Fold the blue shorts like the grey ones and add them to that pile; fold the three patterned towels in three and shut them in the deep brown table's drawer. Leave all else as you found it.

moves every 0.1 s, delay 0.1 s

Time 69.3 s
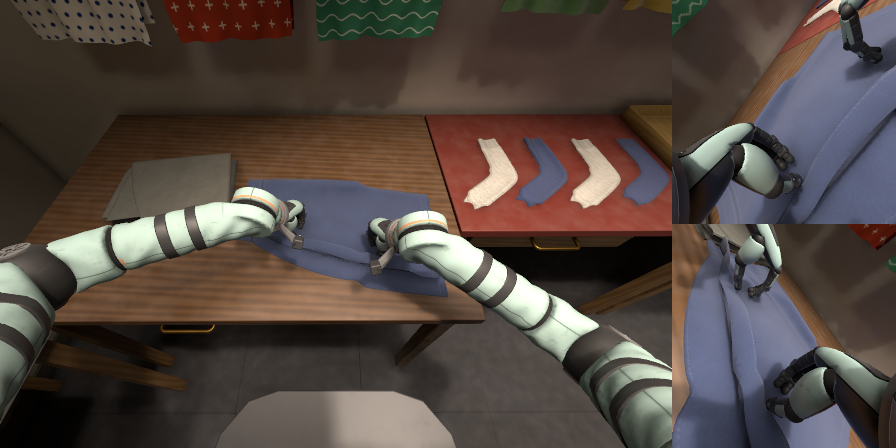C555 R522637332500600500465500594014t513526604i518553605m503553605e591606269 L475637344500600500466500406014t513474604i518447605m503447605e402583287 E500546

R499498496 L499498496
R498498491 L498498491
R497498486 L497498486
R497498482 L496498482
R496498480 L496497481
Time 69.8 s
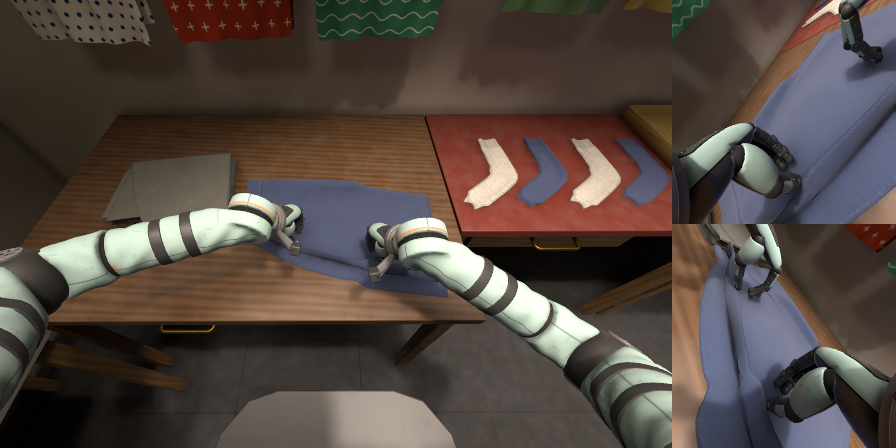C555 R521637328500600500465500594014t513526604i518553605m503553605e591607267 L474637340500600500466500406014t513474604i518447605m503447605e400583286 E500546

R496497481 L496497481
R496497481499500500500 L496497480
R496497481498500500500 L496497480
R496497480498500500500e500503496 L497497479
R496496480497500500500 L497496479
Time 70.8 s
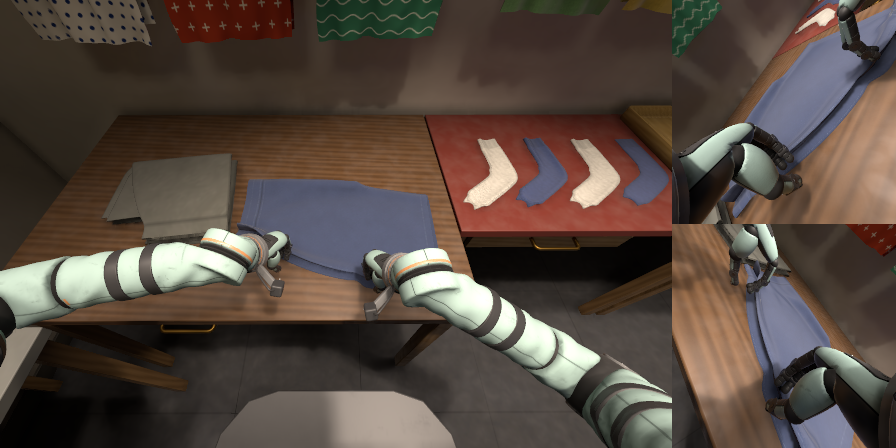C555 R518634310500600493465507594018t512524604i518555605m503555605e590611260 L469633321500600499466499406017t513476604i518446605m503446605e391583278 E500546

R512487496495500500500t500497500 L491485494496500500500t500502500i500498500m500498500
R513487498495500500500t500496500i500504500m500504500 L491485495496500500500t500505500i500495500m500496500
R513488499496500500500t500498500i500502500m500502500 L492486496497500500500t500502500i500498500m500498500
R512490500497500499500t500497500i500503500m500503500 L494488498498500500500t500504500i500496500m500496500
R509492500498500499500 L496491499498500500500i500498500
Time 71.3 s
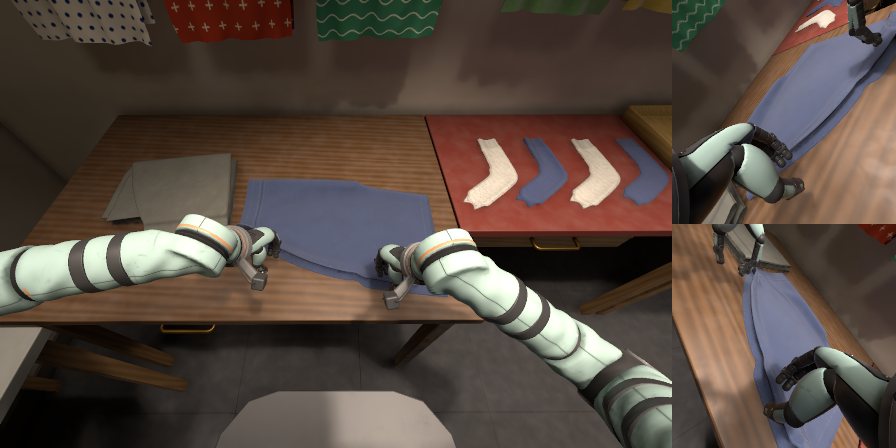C555 R525628308500599485465514593026t512520604i518559605m503559605e594609262 L465627318500600493466493406026t512480604i518441605m503441605e386576277 E500546

R505495500499500500500 L498495499m500498500
hold
hold
hold
R504497505501497500500i500501500m500501500 L505497499501502500500
R510496513501493501500t500498500m500502500 L511496499501505500500t500501500i500499500m500499500
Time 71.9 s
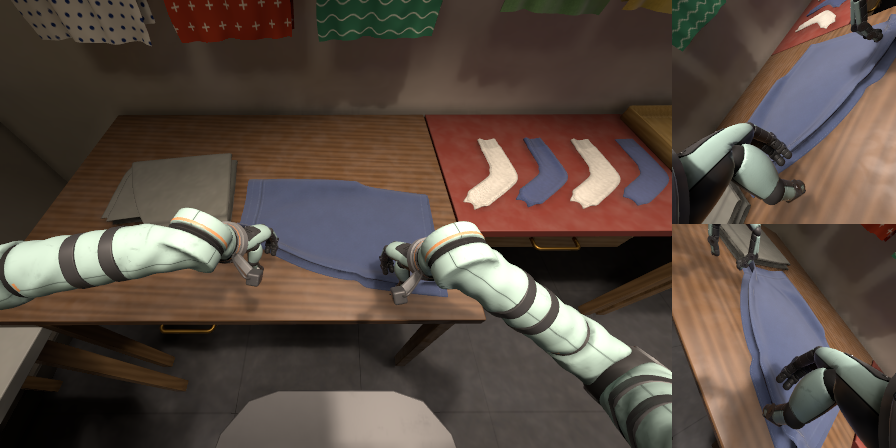C555 R526626309500599483465516592030t512518604i518560605m503560605e596607263 L464625318500600491466492406030t512482604i518439606m503439605e385574277 E500546

R517495521502490501500i500501500 L519495500501509500500
R522494528504487501500i500502500m500502500 L525494501502512499500t500502500i500498500m500498500
R524494530505486502500 L528493501502513499500
R523494528505485502500t501498500i500502500m500502500e510492501 L528494500502513499500t501502500i500498500m500498500
R521495527505485501500m500501500e506494503 L529495499503512499500t501502500
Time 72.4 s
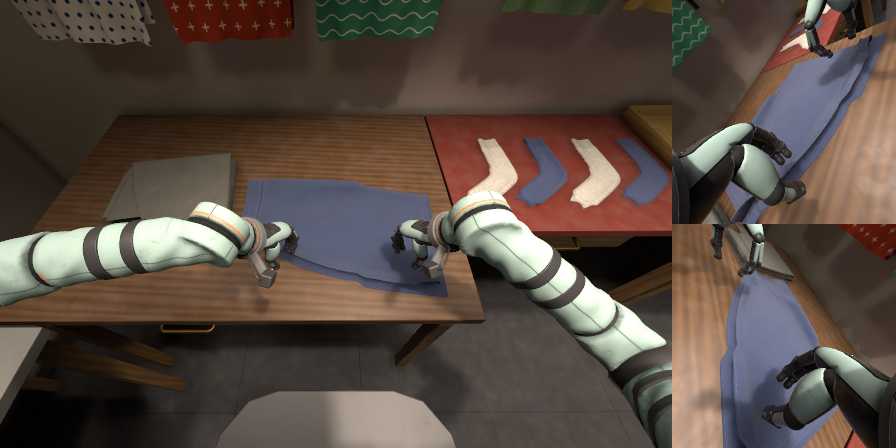C555 R536624321501599488447511584034t512517604i518562606m503563605e603601264 L474623319500600494450495414033t512483604i518438606m503437606e391575282 E500546

R519496526504486501500t500497500i500502500m500502500e503493505 L530495499503512499500t500502500i500498500m500498500
R517496524504486501500t500498500m500501500e501493506 L530496500502513499500t500502500
R516496522505485501500t500498500i500502500m500502500e500495507 L531497500502513499500t500502500i500498500m500498500
R513497520505485501500m500501500 L531498499502513499500
R511498520504486501500 L532498499502513499500
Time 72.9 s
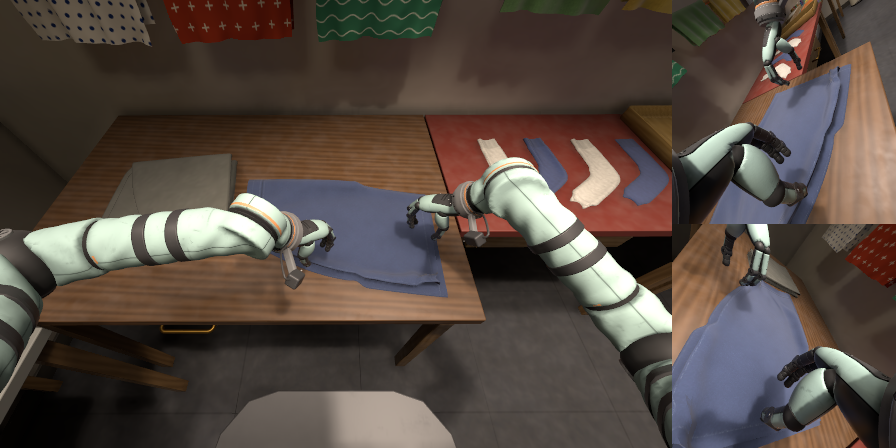C555 R546623336501600496425503566038t513514604i518565606m503565605e605597266 L491622319500600498431499428038t513486604i518435606m503435606e402578290 E500546

R509498519502487501500 L533498500501513500500
R508499517501487500500 L533499500501514500500
R508500516501487500500 L534500500501514499500
R507500516501487500500 L535500499500514499500
R506500515500488499500 L536501499500514500500
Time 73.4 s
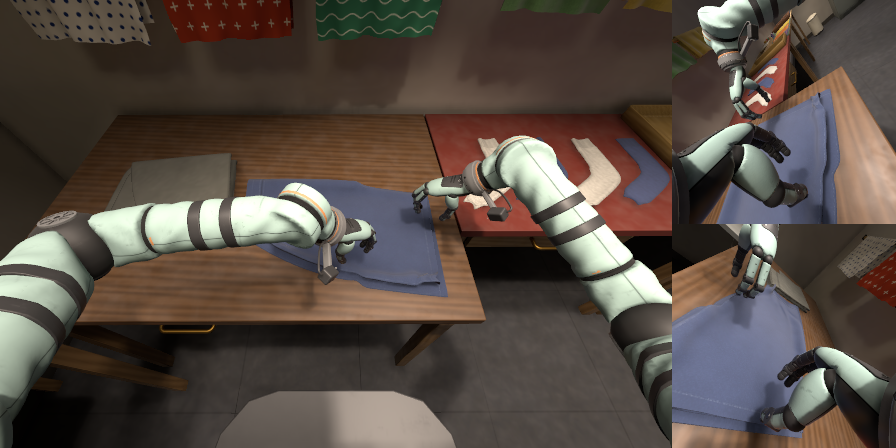C555 R551623347499600500410500544040t513513604i518565606m503566605e602594274 L510622320500600500414500449039t513487604i518435606m503434606e417578297 E500546

R506501515500488499500 L537502499500515499500
R506502514501488500500 L538502499500515499500
R505502513501488500500 L539503499501514499500
R504502512500488499500 L539504499501514499500
R502503510500488499500 L538504498500514500500
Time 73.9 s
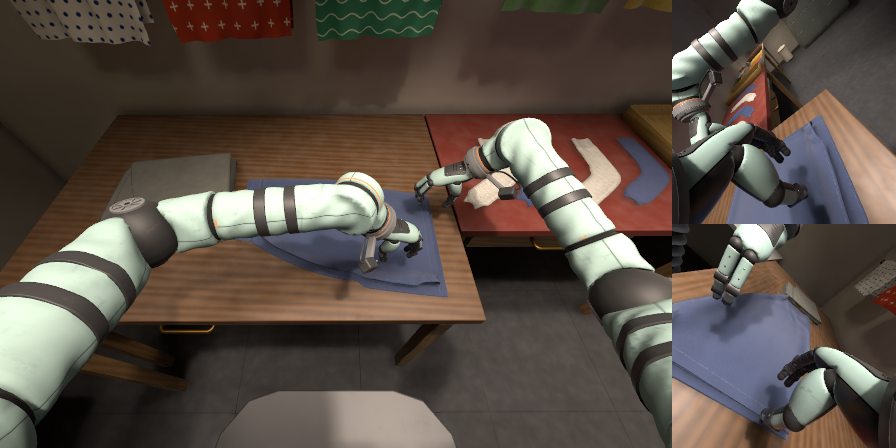C555 R555625356499600500402499521040t513513604i518565606m503566605e596589283 L531624320500600500403500475039t513487604i518435606m503434606e437577301 E500546

R501503508501489499500 L536504498500513500500
R500502506501490499500 L531504499501511499500
R499501503500492500500 L523503499501508499500
R498500502500495500500 L516501499500505499500
L508500499
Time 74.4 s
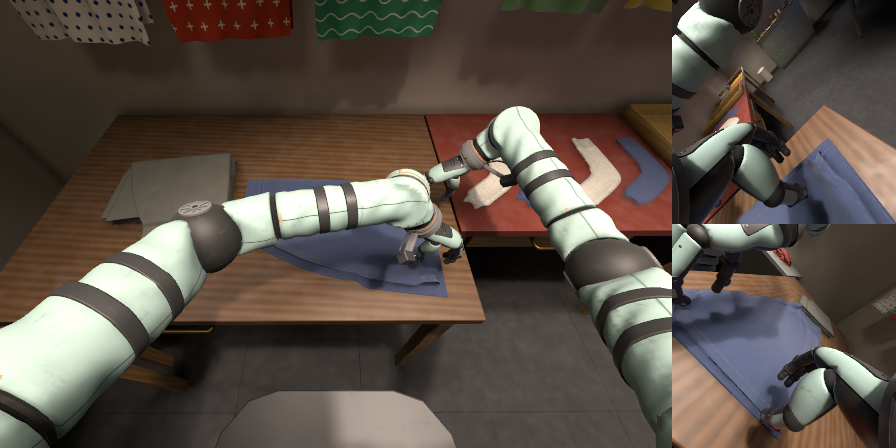C555 R556627360499600500400499502040t513513604i518565606m503566605e588584291 L549627319500600500400500496039t513487604i518435606m503434606e457577299 E500546

hold
L499499499501500500500
hold
L498498499
L498497499
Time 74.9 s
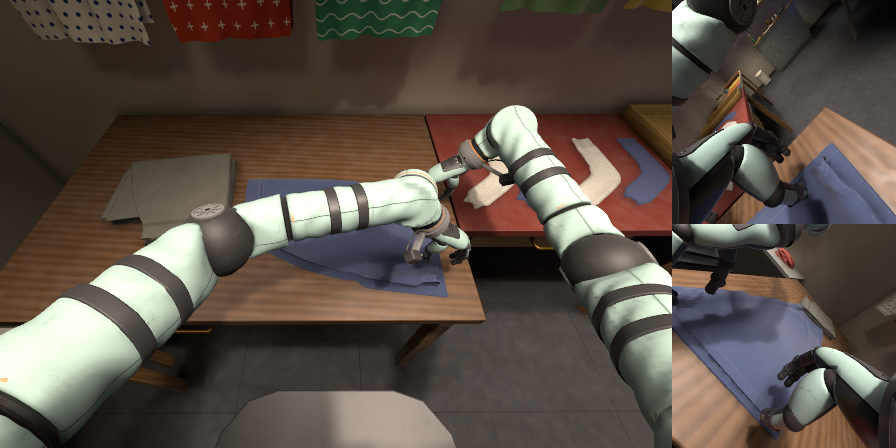C555 R556627361500600500400500499040t513513604i518565606m503566605e587584292 L552627320500600500400500499039t513487604i518435606m503434606e460577298 E500546

R500497499e501505502 L499497499e499503504
Re504510503 Le498506507
R499498499e506513504 L499498499e497509509
Re507513504 Le497509510
Re509515505 L499497499e497511512
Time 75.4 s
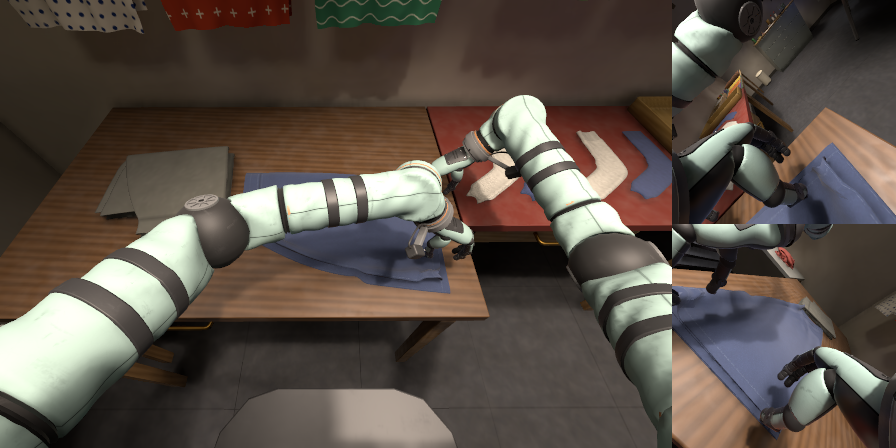C556 R556623359500600500400500499040t513513604i518565606m503566605e589583290 L552623317500600500400500499039t513487604i518435606m503434606e459575299 E500546

R499496498e510516506 Le498512513
Re509516507 Le498512513
Re508516508 Le498512513
R499498499e508515508 Le499512513
Re507513508 L499499499e499512512
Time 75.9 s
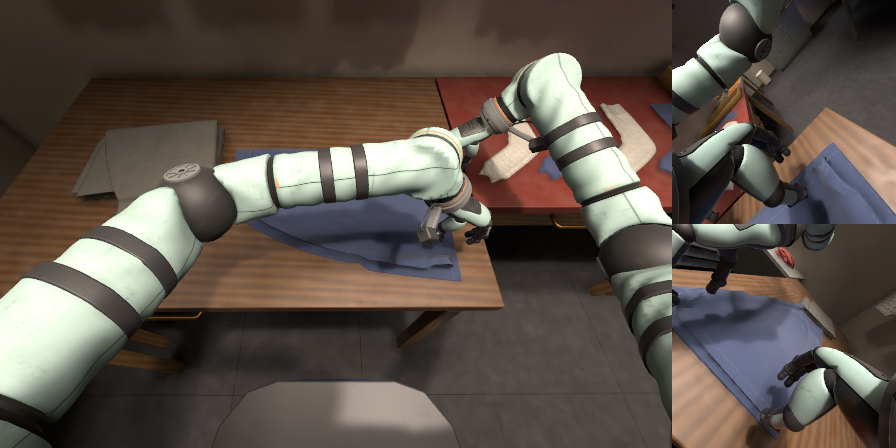C559 R556609351500600500400500499040t513513604i518565606m503566605e596579285 L552609310500600500400500499039t513487604i518435606m503434606e457568298 E500546

Re506511507 Le500510510
R499499499e504509506 L499498498e500508508
Re502507505 Le500507506
L499499499
hold
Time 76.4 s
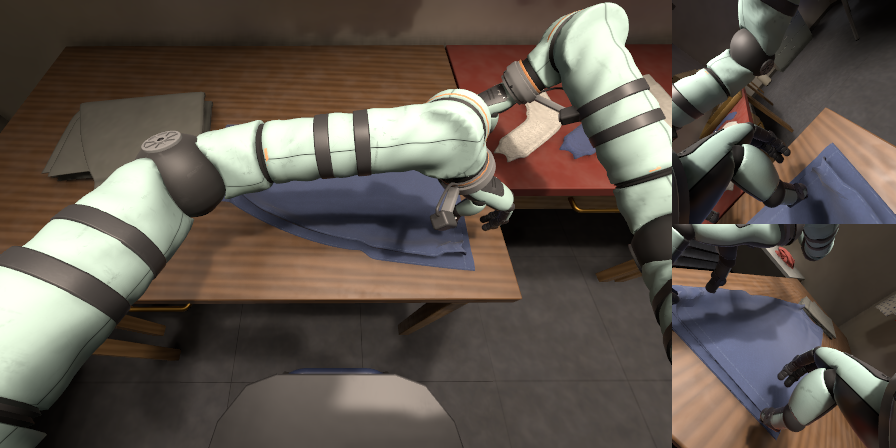C562 R556598345500600500400500499040t513513604i518565606m503566605e600574281 L552598304500600500400500499039t513487604i518435606m503434606e457561298 E500546

hold
hold
hold
hold
R500499498
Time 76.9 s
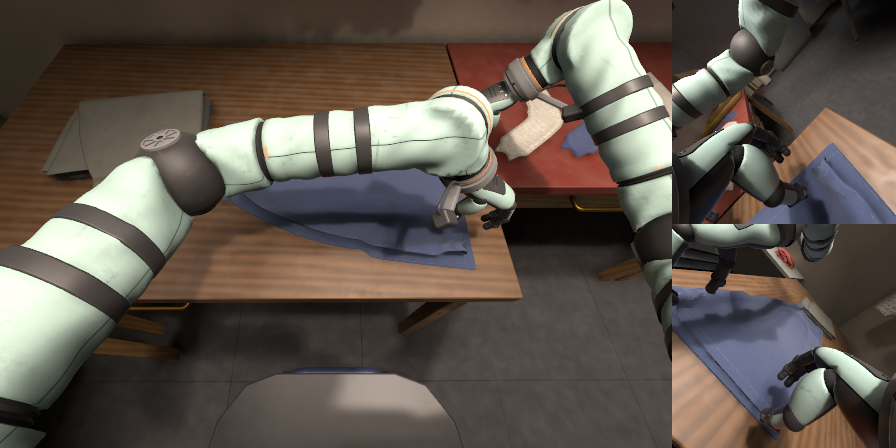C562 R556598345500600500400500499040t513513604i518565606m503566605e600574281 L552598304500600500400500499039t513487604i518435606m503434606e457562298 E500546

R501499497 L500499497 B500500502
R503499496500501500500 L502499495500501500500 B501499505
R506498494500502500500 L503499494500502500500 B502498507
R509498492500502500500 L505499493500502500500 B503498510
R511499490500503500500 L507499491500503500500 B503498513
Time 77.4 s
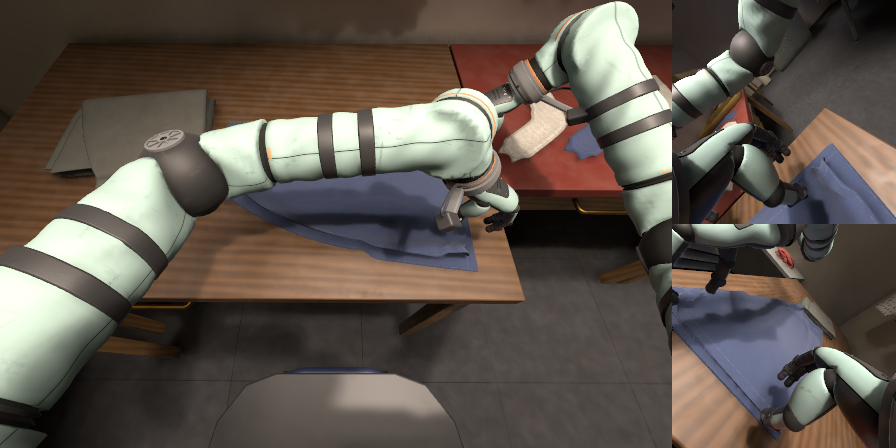C562 R558598344500600500400500501040t513513604i518565606m503566605e602574280 L553598303500600500400500501039t513487604i518435606m503434606e458562298 E500546

R511499489500503500500 L507498489500504500500 B504497516
R513499487500503499500 L508498487500504499500 B504497518
R515499486500504500500 L509499487500503499500 B505497519
R515498484500504500500 L509499485500504500500 B505496520
R516498484499504500500 L510499485500504500500 B505496521
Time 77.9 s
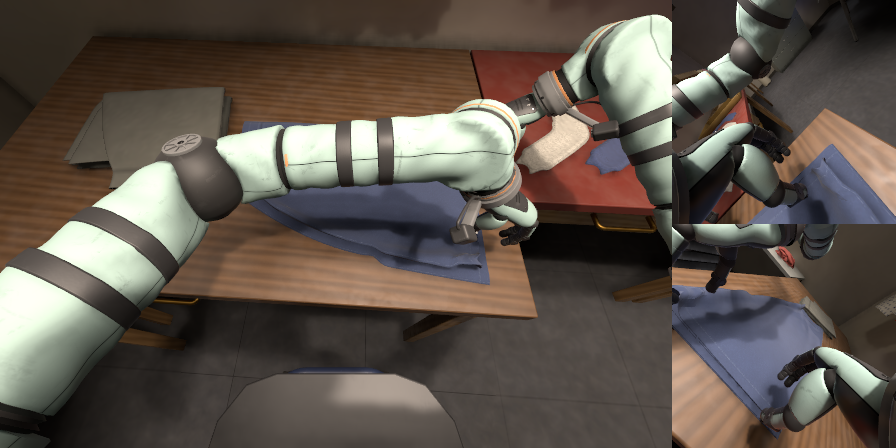C562 R565599338500600501400500507040t513513604i518565606m503566605e609575272 L558598297500600500400500507039t513487604i518435606m503434606e462562296 E500546

R517499483499504500500 L510499484500504500500 B506496522
R516498482500505500500e513503482 L509498484500505500500 B506496522
R515499483500505500500 L509498484500505500500 B505496522
R514499483500504500500 L509498484500504499500 B505496522
R513498483500503500500 L508498484500504499500 B505496521
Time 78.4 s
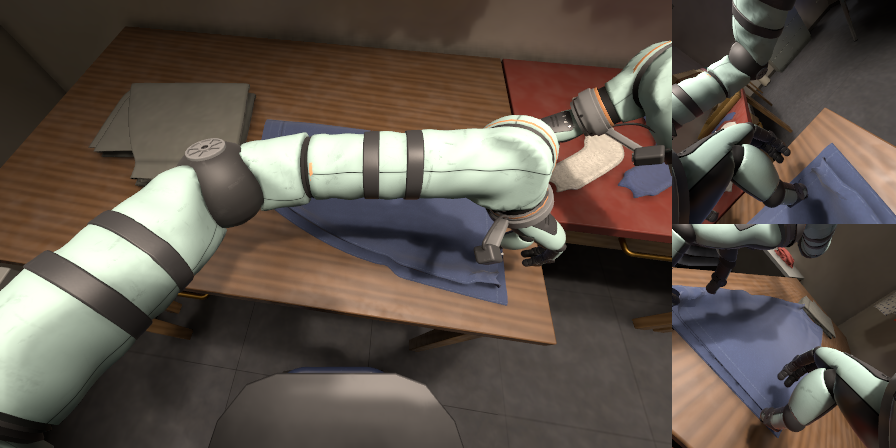C562 R574598328500600501401500516040t513513604i518565606m503566605e618575260 L564598288500600499401500516039t513487604i518435606m503434606e469561294 E500546

R512498484499503500500 L506499485500504500500 B505496519
R511498486499503500500 L505499487500503500500 B504497517
R510499488500503500500 L505498489500503500500 B504497514
R507498489500503500500 L504498490500503500500 B503497512
R505499491 L503498492 B502498510
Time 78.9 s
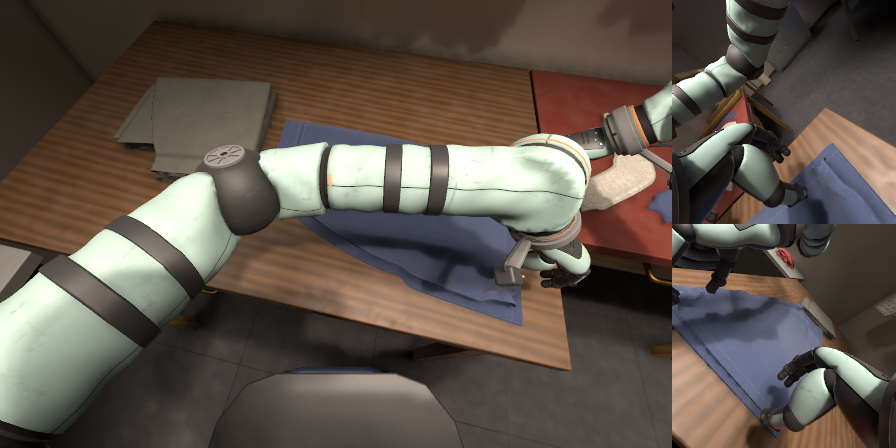C562 R581598321500600501402500522040t513513604i518565606m503566605e623574251 L568598281500600500403500523039t513487604i518435606m503434606e473561292 E500546

R503499493 L502498494500501500500 B502499507
R501498496500501499500 B501500504
R500498498 L499499499
hold
hold
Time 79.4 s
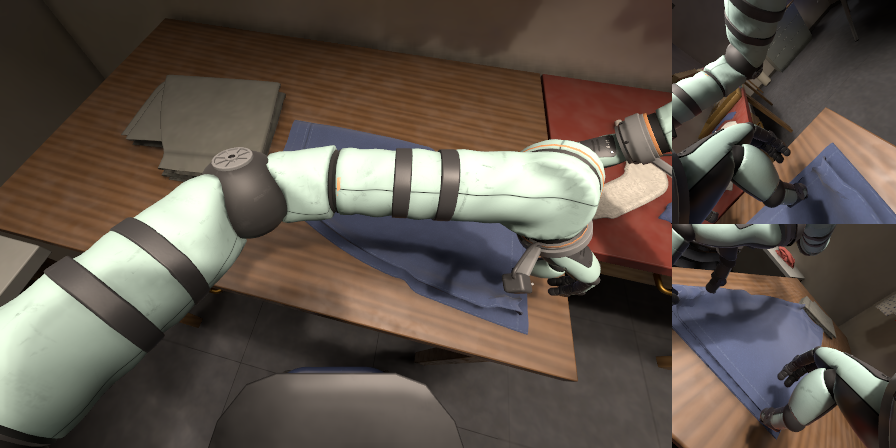C562 R583598318500600500403500525040t513513604i518565606m503566605e625573247 L569598279500600499403500525039t513487604i518435606m503434606e475561291 E500546

hold
hold
R499500501 L499500500
R499502503500500501500t500499500 L500502500500500501500t500501500e503495500
R500504505501500502500 L501505501501500502500e505492499
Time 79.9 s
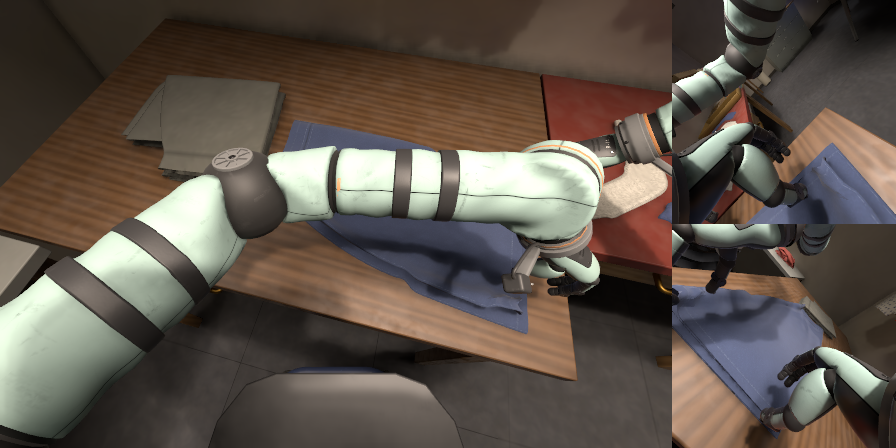C562 R583598318500600500403500525040t513513604i518565606m503566605e625573248 L569598279500600499403500524039t513487604i518435606m503434606e475561291 E500546

R500506507501500502500i500501500m500501500 L502507502501500502500i500499500e506494498
R500508507501500502500 L502507502501500502500e507496498
R500508505501500502500 L501508501501500502500t500501500m500499500e507496498
R500508503500501503500 L501508500501501502500e506496497
R499508502 L500508500501501502500e506497497
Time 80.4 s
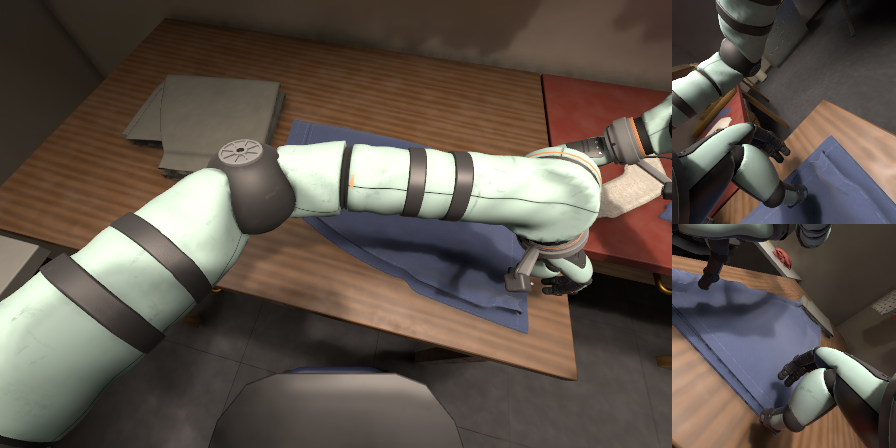C562 R583603322496600501403496524041t513513604i518566606m503566605e622577249 L571603280496600501403496525041t513487604i518434606m503434606e478557290 E500546

R499509500501500501500 L499509499501500502500e504499498
R499509499 L499509499e503500498
R499508499 L499508499e502501498
R499507499 L499507499e501500499
R499505499 L499505499e501499499
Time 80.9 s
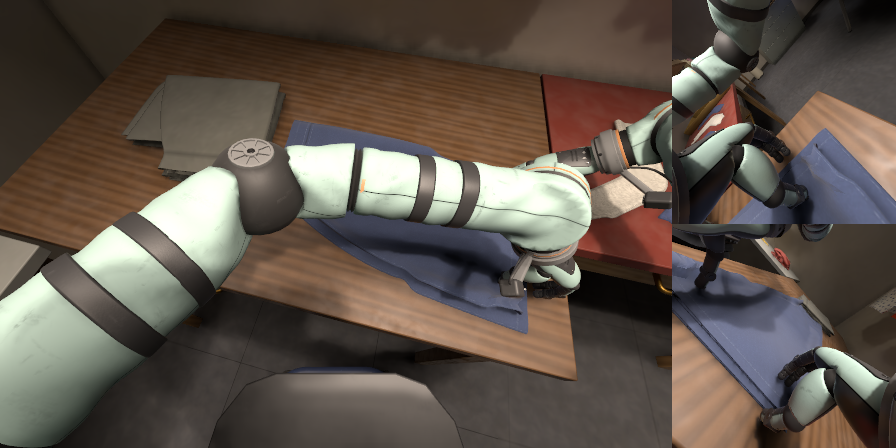C562 R583609323493600502403493525041t513513604i518566606m503566605e620582249 L571609281493600502403493525042t512488604i518434606m503433606e479556290 E500546

R500503499 L499503500e501498499
Le501500499
L499502500
Rt501499500 Li500499500
hold
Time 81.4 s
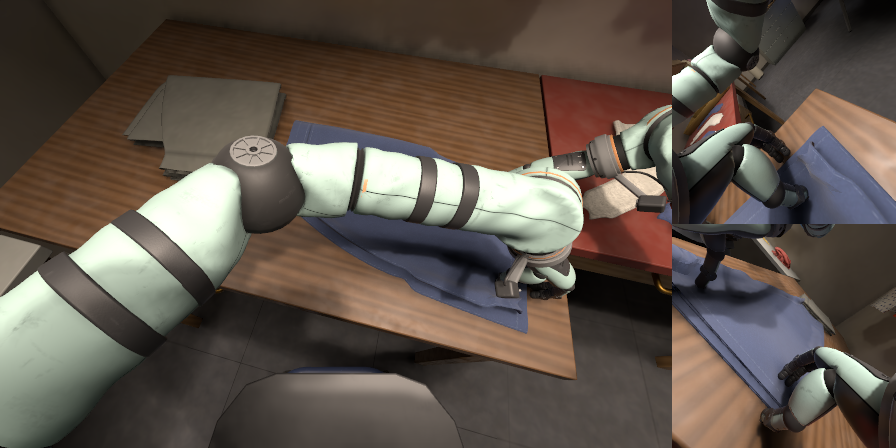C562 R584610323493600502403493525041t512513604i518566605m503567605e620583249 L571610281494600502403493525042t512488604i518434605m503434605e480555290 E500546

R499501499t500501500i500498500m500498500 Lt500499500i499500500
Rt501506500i500496500 L498502500t501493500i500504500m500502500
R498501500t501514498i500491498m500496499 L497502500t501485498i499509499m500505499e500496501
R497501500t502525494i500484496m500492498 L496502500t502474494i499517497m500509498e500493502
Rt503534487i499476493m501487497 L496502501t503472491i499520495m500511497e500494501
R498501500t503528488i499479493m501488497 L497501500t504470488i500522493m500512497e500495500
R498500500t502516494i500486496m500491499 L498500499t502483493i500513496e500495500
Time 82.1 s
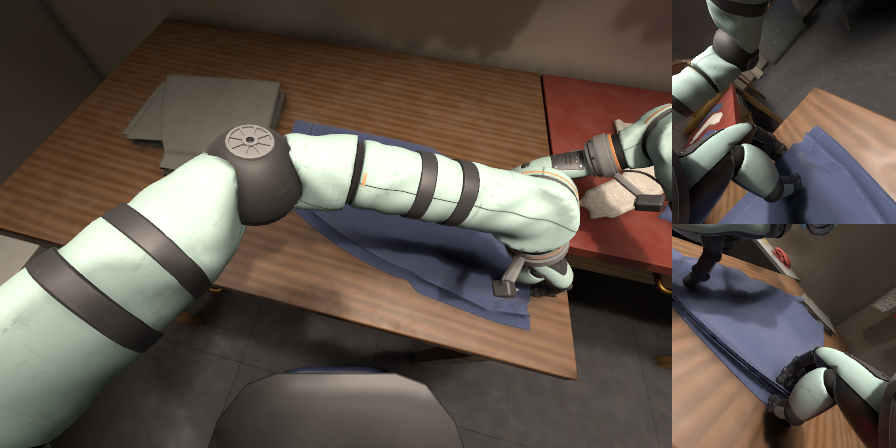C562 R583610323493600502403493525010t514534600i517553603m503559603e620583249 L570610281493600502403493525013t513470601i517447603m503441604e480552291 E500546

R498499499t501506499i500491498m500496500 L497499498t501494499i500507499m500505500e500495501
R498500499t500501501i500494499m500499501 L497499499t500498500i499505499e500496501
Rt499499502i500495500m500499501 L497500500t500502501i500502500m500501501e499498500
R498500500t499497502i500496500 L496500500t499508503i500498501m500499501
R497501500t499495502i500498500m500500501 Lt499513504i501495502m500498502
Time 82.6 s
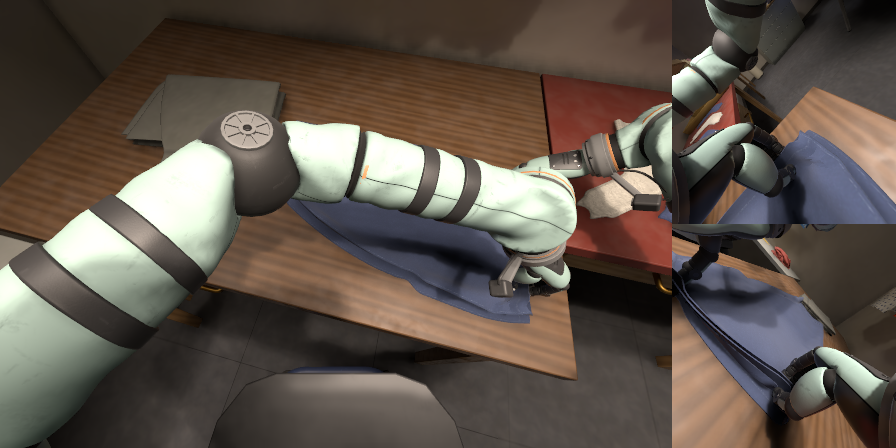C562 R582610323493600502403493525002t514537600i517551603m504552603e619583250 L569610281493600502403493525002t514463600i517451603m503447603e479549291 E500546

R497501500t499491504i500505502m500501502 L497500500t499510504i501496502m500500501
R497501500t499489503i500505502m500502502 L497501500t500501501i500499500
R497501500t499494502i500503502m500501502 L497501500t501490497i500505498m500504498
R497501500t500505499i500499500m500501501 L496501500t503479491i499513495m501508497
Rt502518494i500492497m500497499 Lt504472485i499518492m501511495
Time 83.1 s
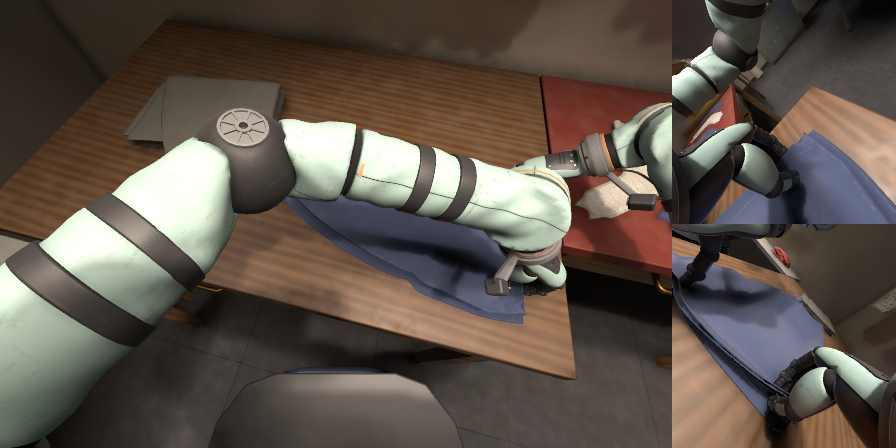C562 R581610324493600502403493525010t513528604i517550604m504551604e619583251 L569610282493600502403493525008t513468602i517450604m503447605e478549292 E500546

R497501500t504530486i499485493m500493497 L497501500
R497501500t504530482i499482491m500491496 L497500500t504476486i500517492m500508496
Rt504528483 L497500500i502518492m500507497
R498500500 L497500500t505476486i501519492m500508497
R497500500 L497500500
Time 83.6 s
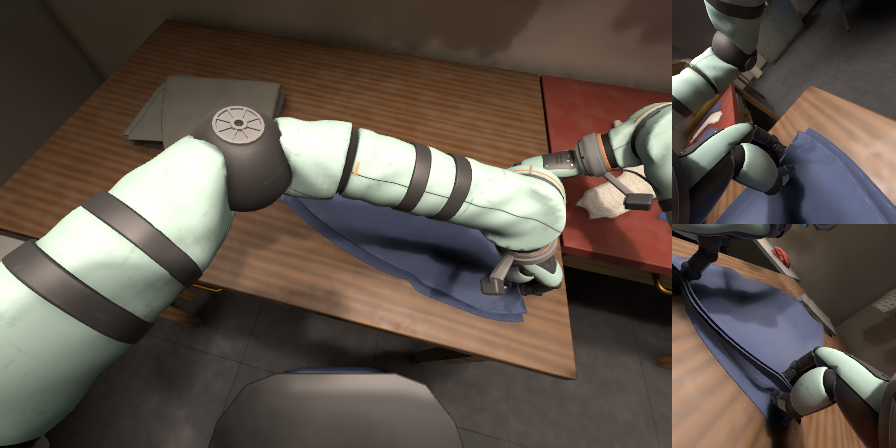C562 R580610324493600502403493525000t513535602i517547603m504548603e619583251 L567611282493600502403493525000t513461600i520452603m504451603e477549292 E500546

R497501500t504528483i499482491m500491496 L497500500m500509496
Lt505476486i498519491m500509496
L498501500
Rt505529483 Li499520490m501509496
Rt505529483 Lt505476486m501510496
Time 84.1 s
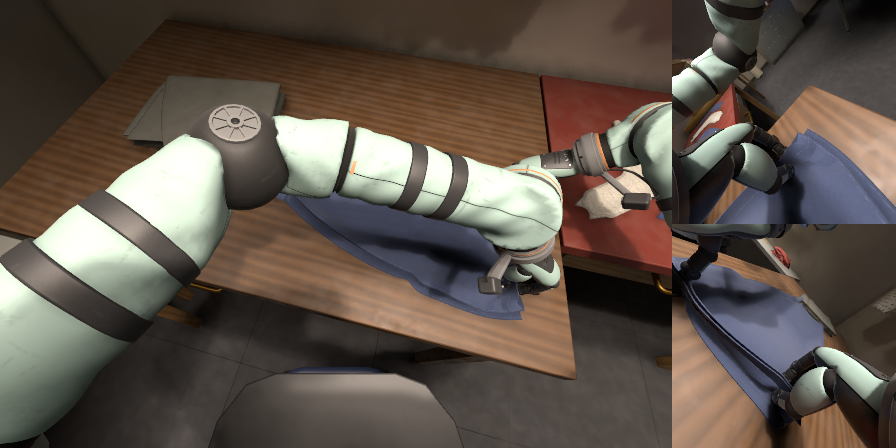C562 R579610324493600502403493525000t513535602i516547603m503548603e619584251 L567611282493600502403493525000t512461600i519452604m503451603e477549293 E500546

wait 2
R499501500i501481491 Li499520490
hold
R498499500 L498499500
R495496501499500499500 L495496500500500499500m501510495
R491490502499500498500 L491490501499500498500t505476485
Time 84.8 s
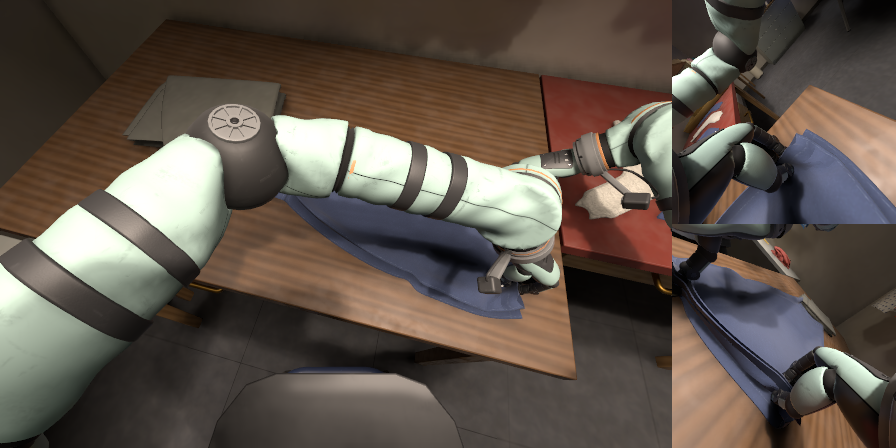C562 R579610324493600502403493525000t513535603i516547603m502547603e618583251 L567610282493600502403493525000t512460601i518452604m503452604e476549293 E500546

R486483502500500496500 L486483502499500496500i498521490
R483479503500500496500m502491497 L482480502499500496500
R482478503499500496500 L481479503499500496500
R482479503499500496500 L482480504499500496500m500510495
R481480504499500495500t504530482i500481490 L482481504498500496500i499521489
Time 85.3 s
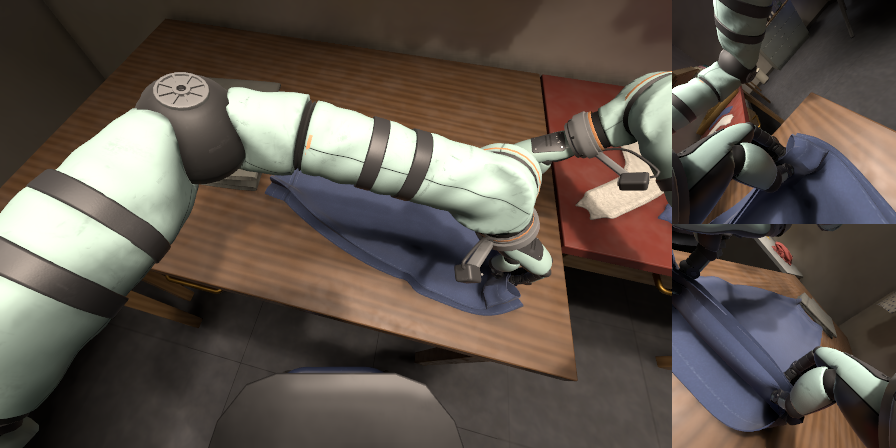C562 R572602326500600500403500525000t513535603i516547604m504547604e619578257 L560602284500600501403500525000t512460601i518452605m504452604e466545298 E500546

R481480504499500495500m499490495 L481481504498500495500
R481480504499500496500 L480481504499500495500t506475485
R480481504499500496500i499480490 L480482503499500495500
R480482504499500495500 L480482503498500495500m501510495
R479483504499500495500e487491522 L480483504498501496500i499522489m501511495
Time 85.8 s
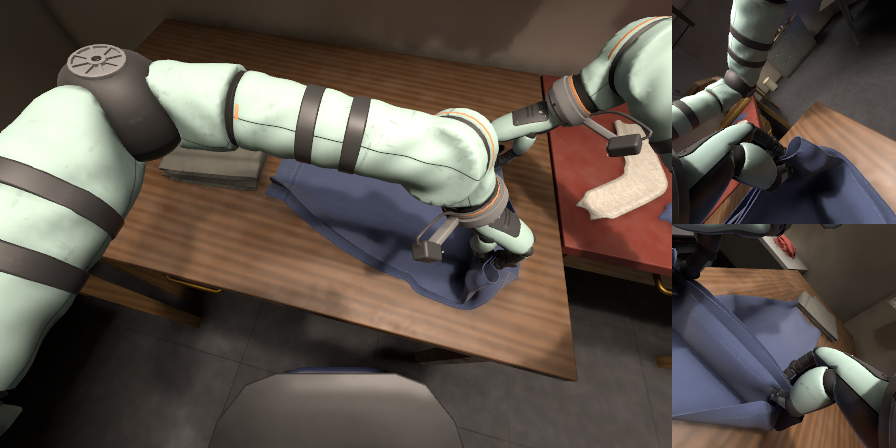C562 R562592328509600498404509525000t514536603i518547604m502547604e616570267 L550592286509600499404509525000t511460601i517452605m503452604e451542301 E500546

R478483504499500496500t504530482 L479484504498501496500
R478484505499501496500 L479484504499500496500
R478484505499500496500 L479485504499500496500t506474484e475497500
R478484504499500496500 L478486504499500497500e475499499
R477485504499500497500 L478486504498500497500e475503498
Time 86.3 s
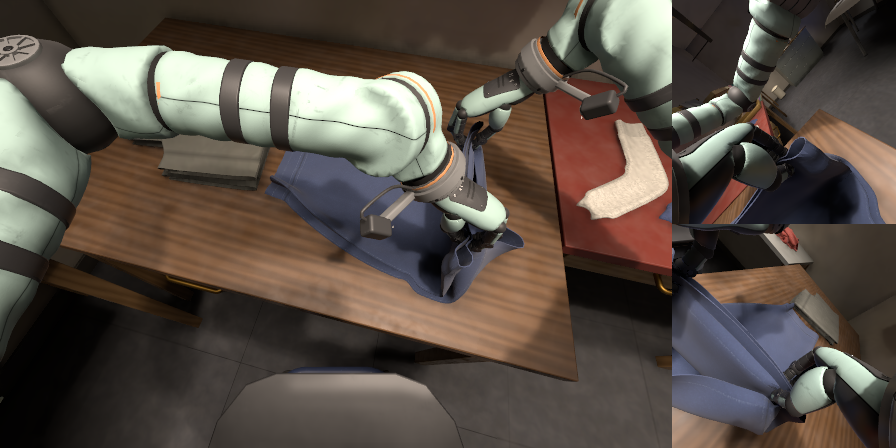C562 R551584331518598495405519524000t513535603i517547604m502547604e609563278 L539583289518598496405518525000t512460601i518452605m505452604e437541302 E500546

R478486504499500497500 L479486504498500496500
R480488504500500497500 L481489504499500497500
R483490504500500497500 L484491503499500497500
R487492502 L488493502
R492495501500500499500 L491495501500500499500
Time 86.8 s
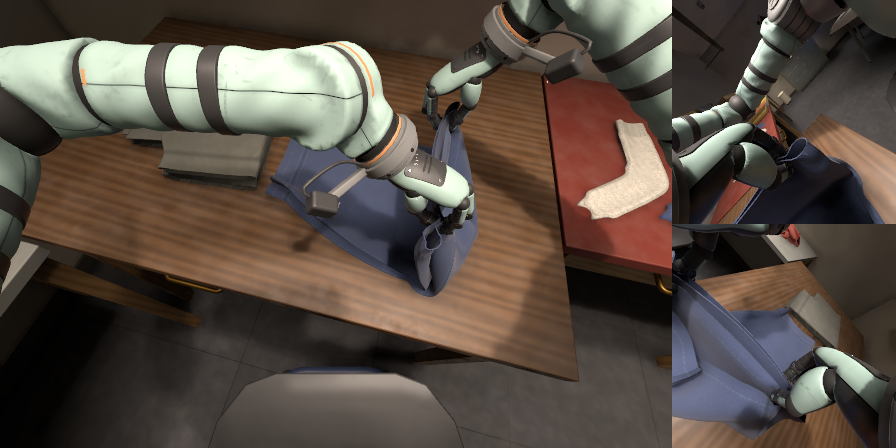C562 R540577334524597494406525524000t513536603i517547604m502547604e601556287 L529577291524597494406525524000t512460601i518452605m505452605e424542300 E500546

R497497500i499479489 Lm499511494
R499498499
Rt504531481
Li499523488
hold
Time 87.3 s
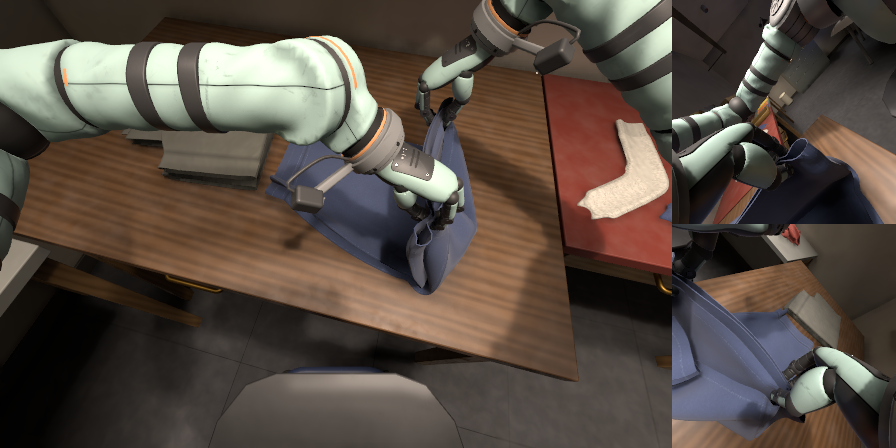C562 R538576334525597494407526524000t514535603i518547604m502547604e599555288 L527576292525597494406526524000t511460601i517452605m502452604e422542299 E500546

hold
R499498499
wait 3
R494496500500500499500 L495496500500500499500
R489493501499500497500 L490493501499500498500
R483491503499500495500 L484491502499500497500
R479491504499500493500m502490495 L480492504499500496500
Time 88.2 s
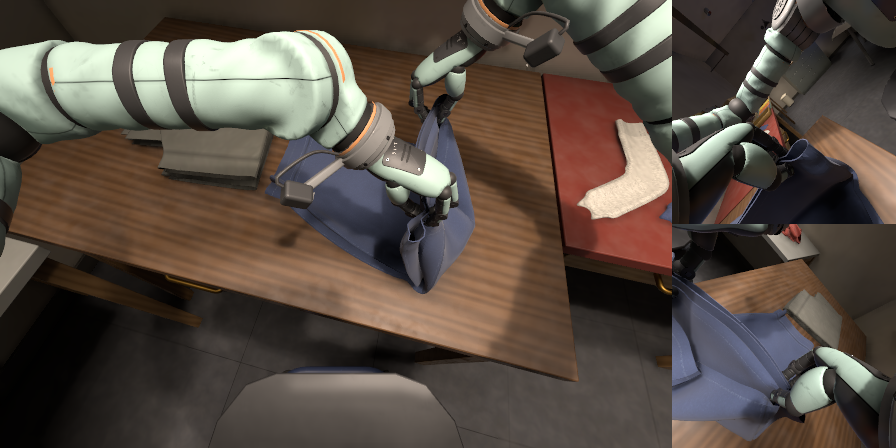C562 R535575335528596492407529524000t514535603i518547604m502547604e597553290 L524575293527596493407528524000t511460601i517452605m502452604e419542299 E500546

R477495504499500493500 L479496504499500496500
R478502504499500494500 L479502503499500496500
R480508504499500495500t504531481 L481508504499501496500
R481512504499500495500 L482513504499501496500
R481515504499500495500 L482516503499500497500
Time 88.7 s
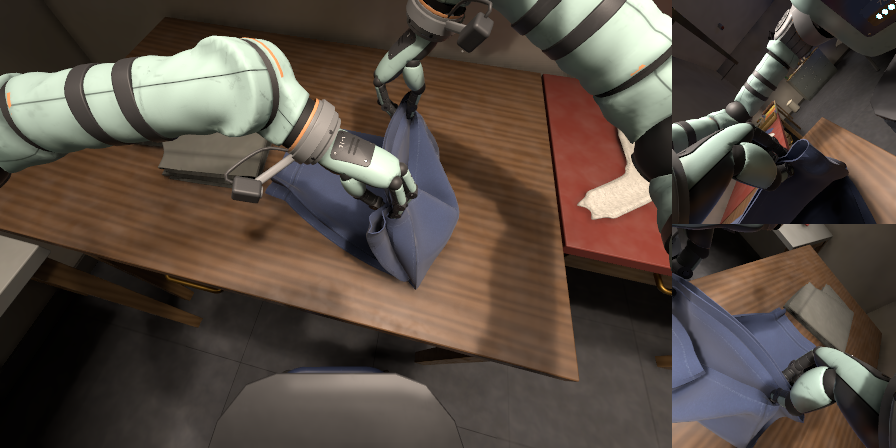C562 R524576338539591490412541523000t514536603i518547604m503547604e584548297 L513576296534593491410536524000t511460601i517452605m502452604e408549294 E500546

R481517503499500495500e474510506 L482517503499500497500
R482518503499500495500 L482518503499500496500
R482517503499500495500 L483518503499500496500
R482516503499500495500 L483517504499500497500
R482515503500500495500 L483515504499500497500
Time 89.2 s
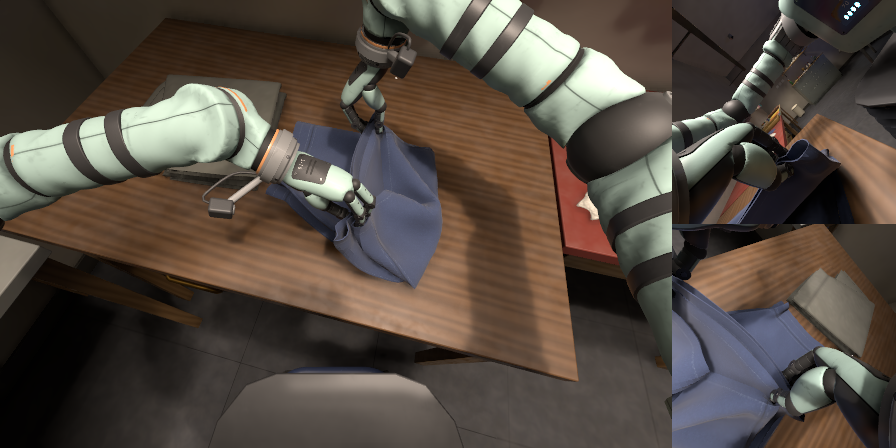C562 R514587341549586487416550521000t514536603i518547604m503547604e571552300 L503587298541591489412542523000t511460601i517452605m502452604e398560287 E500546

R482514503500500495500 L482514504499500497500
R483514503499500495500 L482515504499500497500
R483515503499500495500 L483515503499500497500
R483515504499499495500m501489495 L483515503500500497500e492510488
R483515503500499496500 L484515503500500498500
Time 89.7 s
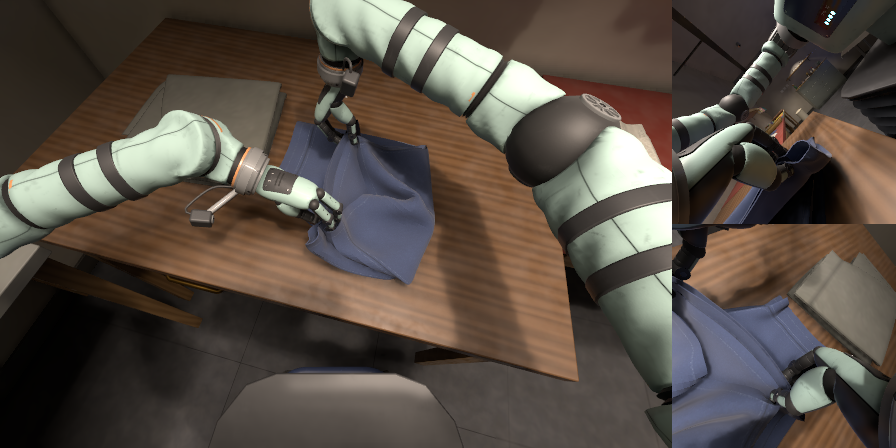C562 R504596343557581484422559520000t514536603i518547604m503547604e556554301 L494596301547587488415548522000t511460601i517452605m502453604e392569278 E500546

R484515502500500497500 L485514503499500499500
R486513502500500498500 L488512503
R489512502500500498500 L490511502
R492509501 L493508501
R495505500501499499500 L495504500
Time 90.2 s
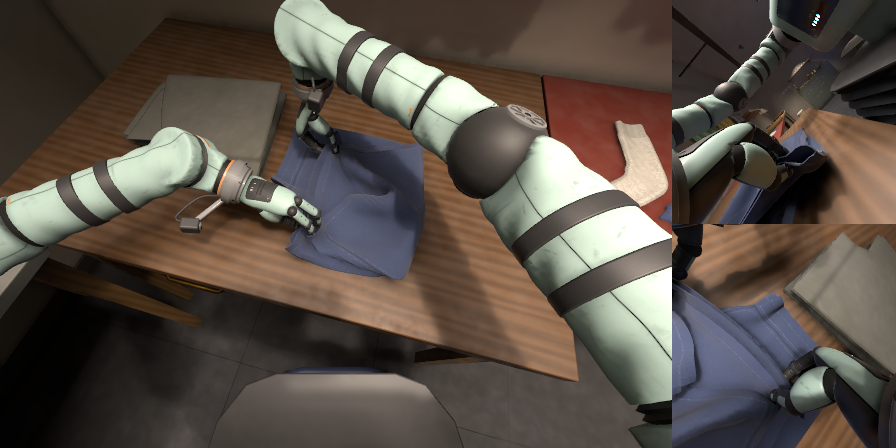C562 R497604345562577483426564519000t514536603i518547604m504547604e540555299 L486604303549586487416550521000t511460601i517452605m502453604e389573273 E500546

R498501499
hold
R502498498 L501499499
hold
hold
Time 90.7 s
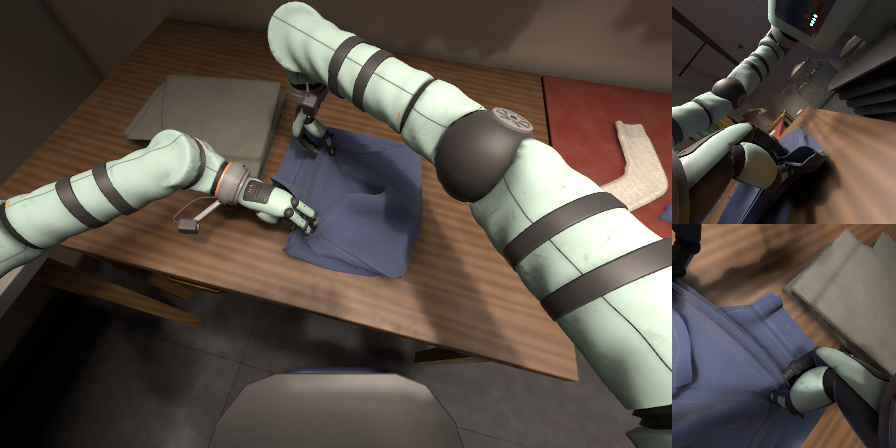C562 R495605346563576484426565519000t515536603i518547604m504547604e536555298 L485605303548587487416550522000t511460601i517452605m502453604e388574272 E500546

hold
R502498497 L501498499
hold
R502498498
R502498498
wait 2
Rt502525486i498483492m500491496 Lt505479488i499519491m502509496
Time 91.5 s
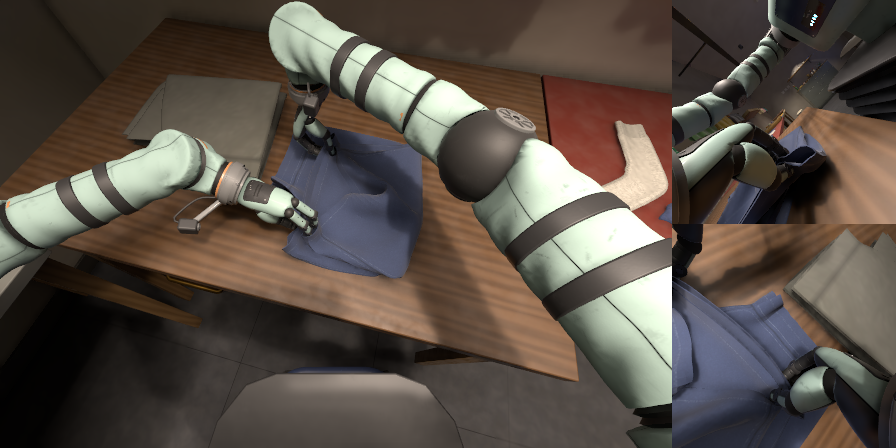C562 R496605346563576484426564519000t515536603i518547604m504547604e537555298 L485605303548587487416550522000t511460601i517452605m502453604e388574272 E500546

R502498498500500501500t501522489i498485494m500492497 Lt505482491i499516493m502508497
R501497498500500502500t501516493i499489496m499495498 L501498499501500501500t504488495i499513495m501506498
R501497498501500503500t499503499i500497499m499499500 Lt502501500i500504498m500501499
R501497498501500503500t499493500i501504500m499504500 L500498499t502511502i502497500m500496500
R502497498501501503500t498494501i500503501m500503501 L500498499500500501500t502510502i502499500m500498500
R501497498t498489500i500507500m500507500 L499498499t501514502i501493500m500493500
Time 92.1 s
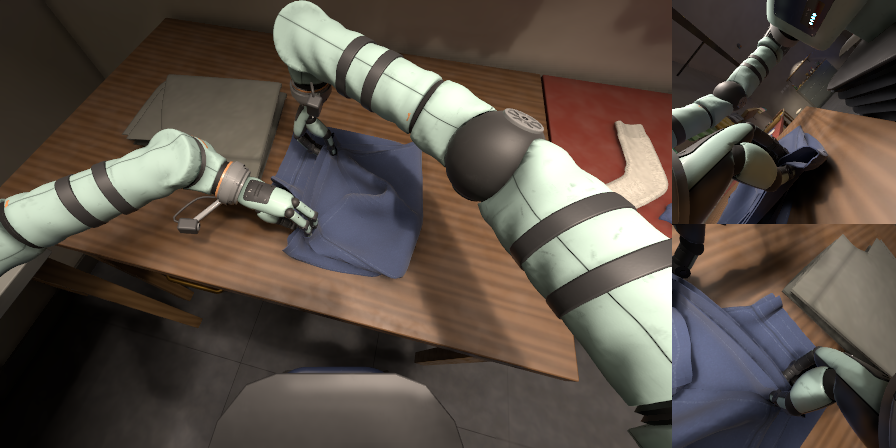C562 R496605346560579485424562519002t514533604i518548605m503548605e540556299 L485604303548587488416549522000t512464603i517451605m503452605e388573272 E500546

R500497499500500502500t499494500i500504500m500503500 L499498499500500501500t501508501i501496500m500496500
R500496499501500503500t500493500i500506500m500506500 L499497500501500502500t500507500i500494500m500494500
R500496498501500505500t500498500i500502500m500502500 L499497500501499502500t500502500i500498500m500498500
R497496500502500508500t500496500i500504500m500504500 L495497500501498504500t500503500i500496500m500496500
R491497501503500511500m500503500 L490497502501498506500
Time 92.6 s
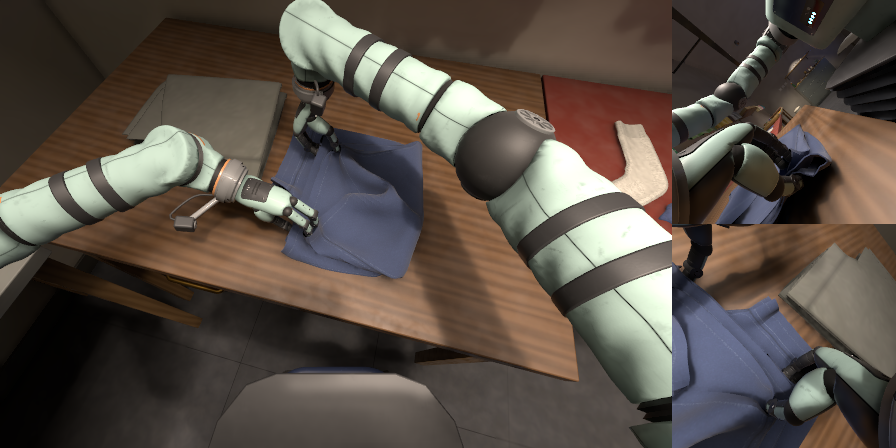C562 R495604346555582486420557521019t512523604i518555605m503555605e543557299 L484604303545588489414547522020t513477604i518445605m503445605e388572272 E500546

R486496502503500513500t500496500i500503500m500504500 L484496504501497506500t500503500i500497500m500497500
R484496503503500513500i500502500 L481496504501497506500t500503500i500497500m500497500
R484496503504500513500t500497501i500502500m500502500 L481495503502497507500
R487495502504500513500t500497500i500503500m500503500 L483494503502496507500t500503500i500497500m500497500
R494494500504502512500 L487493502501495507500
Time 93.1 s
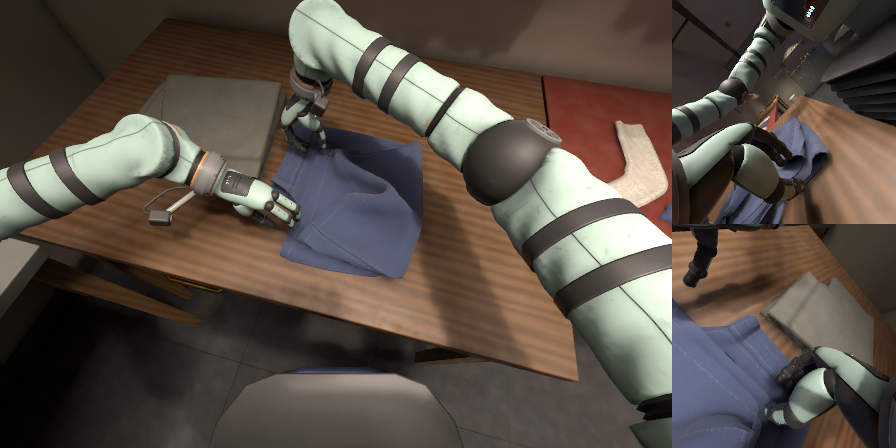C562 R486603348535593491410536523027t512519604i518559605m503559605e546560299 L475603305535593493408536518027t513480604i518441605m503441605e383564270 E500546

R500493498503503510500t500498500i500503500 L492492501500494507500t500503500i500497500m500497500
R504489495503504510500t501498500m500502500 L494489499500492508500
R505485493503506509500t501497500i500503500m500503500 L495486497501491508500t500503500i500497500m500497500
R506481492503506509500 L496482496501491508500
R508479490503506509500t500497500i500502500m500502500 L496480495500492508500t500503500m500498500
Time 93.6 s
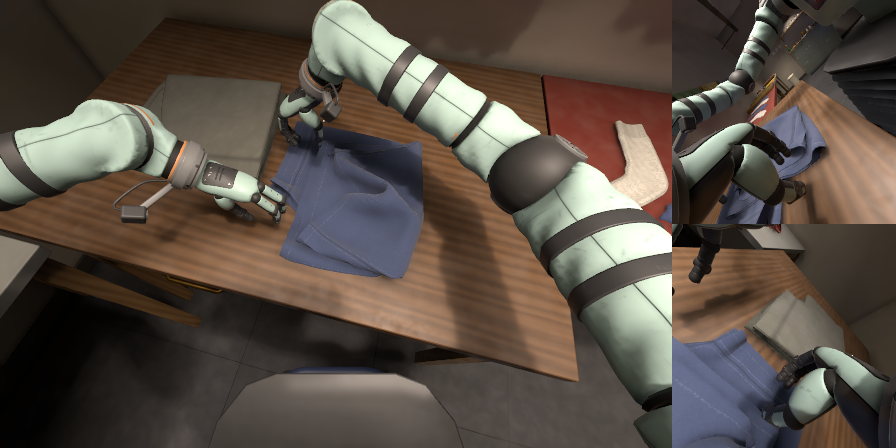C562 R485599347515599496406516532034t513516604i518563605m503563605e557564299 L469598306522598498403522505034t513484604i518437605m503437605e378554268 E500546

R510479489502505507500 L497480494500493507500
R511481490501504506500i500501500m500501500 L499481495500493506500i500499500m500499500
R509485492501503505500m500501500 L500485496500495504500
R507489493501502504500 L500489497500497503500e500489501
R504493496 L500494498
